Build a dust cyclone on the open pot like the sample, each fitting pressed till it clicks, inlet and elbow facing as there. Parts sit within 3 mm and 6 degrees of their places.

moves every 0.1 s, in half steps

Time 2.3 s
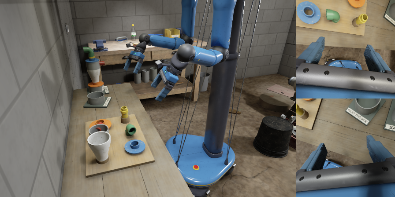C526 R469605565457581460432501573094e568567617 L507599466445583511482476595094e594567517

hold
B501502504
B505509513
B510518527
B515526539
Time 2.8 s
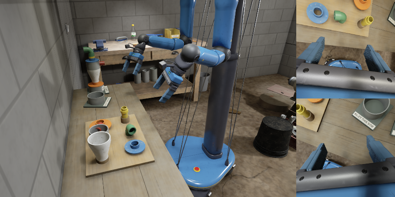C526 R468604553460580457428501569094e565567611 L512598457444583507476476594094e595567512

B519533550
B522540560
B524544567
B525547570
B525548572
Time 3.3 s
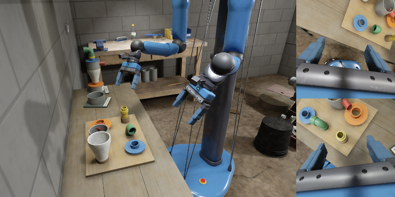C526 R468605494472581449413501549094e549567578 L535599411444583493454476585094e601567489

B524548573
B523545570
B522542564
B520537556
B517530546
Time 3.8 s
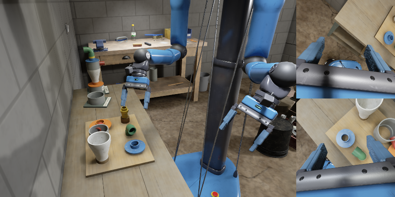C526 R485605439485581444404500526094e542567538 L570599375447583480434475571094e615567466

B513522535
B508514523
B504506510
hold
hold
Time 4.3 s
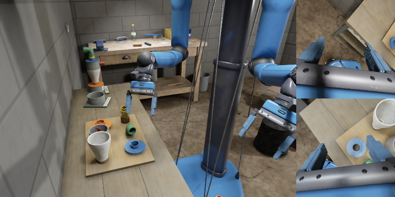C526 R491605427488581442402500521094e542567527 L579599369449583477430475567094e620567460

hold
hold
hold
hold
hold
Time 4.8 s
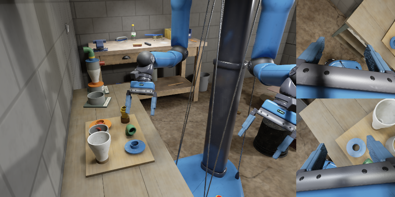C526 R491605427488581442402500521094e542567527 L579599368449583477430475567094e620567460

hold
hold
R487502511500502500500
R472508521502506500480
R453514533504506500500
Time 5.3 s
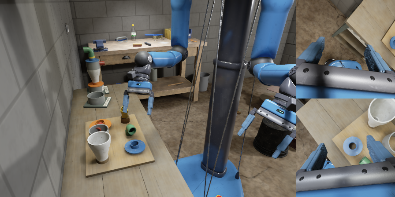C526 R486606431487581443403501523094e542567527 L579599369449583477430476567094e620567460

R439518545508502497500
R430522556512496497500
R426524560514492498500
R426528560514490498500
R426530558514490498500
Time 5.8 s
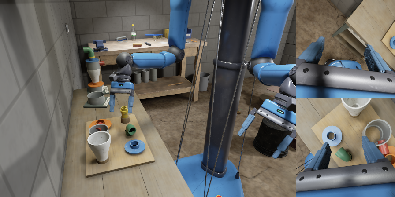C526 R466613446492587452402501518074e537567522 L579599369449583477430475567094e620567460

R428530558516490498500
R428532558516488498500
R428536558516488498500
R430540558516488500500
R432546556514484500500
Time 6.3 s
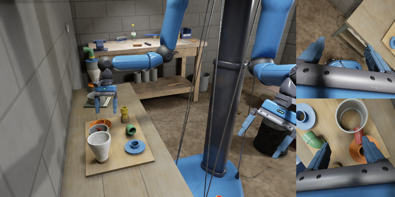C526 R446623462498593464400500505074e522565516 L579599369449583477430475567094e620567460

R435550553514484500500
R444554544512488501500
R458556535510492501500
R474548523
R489534509
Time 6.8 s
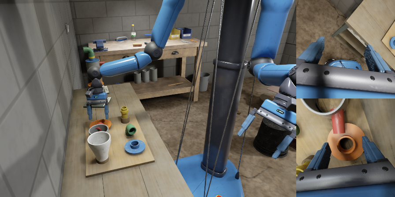C526 R434638472502596472400501497074e507560513 L579599369449583477430476567094e620567460

R498518502
hold
hold
hold
hold
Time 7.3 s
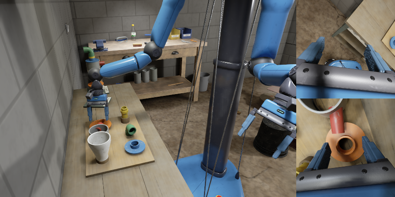C526 R434639472501596472400500497074e506560513 L579599369449583477430475567094e620567460

R500504500500504500500
R500510502502508500500
R502520502502512500500
R502526500500510500463
R502524500500506500500
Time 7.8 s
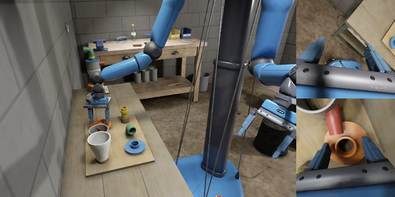C526 R434644472499596473400500505074e506560513 L579599369449583477430475567094e620567460

R500518500
R500510502
hold
hold
hold
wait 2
